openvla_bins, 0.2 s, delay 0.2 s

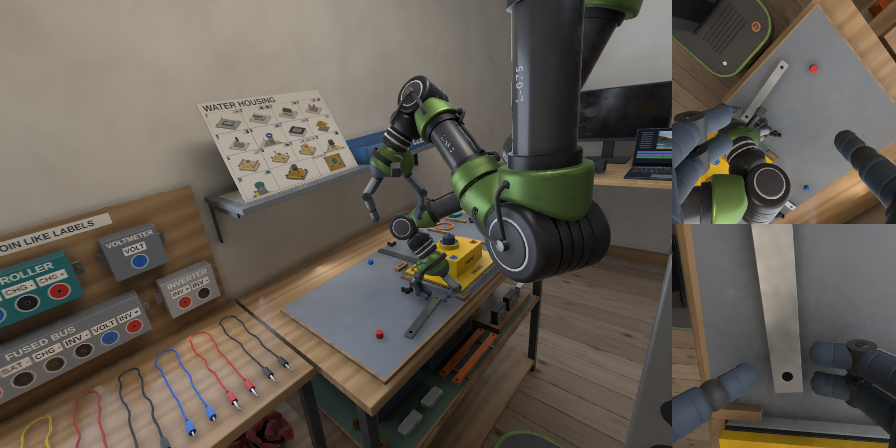R 288 217 911, 19 93 32, -75 -7 65, 34, tips 0 -26 129, 12 25 131, -12 25 131. L 135 -24 705, 16 92 35, -98 9 19, 76, tips 0 47 145, 12 -47 147, -12 -46 147. Base. Camera 586, -16 -92 -35

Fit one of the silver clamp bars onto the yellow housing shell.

128 128 128 128 128 128 69 128 128 128 128 128 128 128 128 128 128 128 128 128 128 128 154 128 128 128 128 128 128 128 128 128 128 128 128
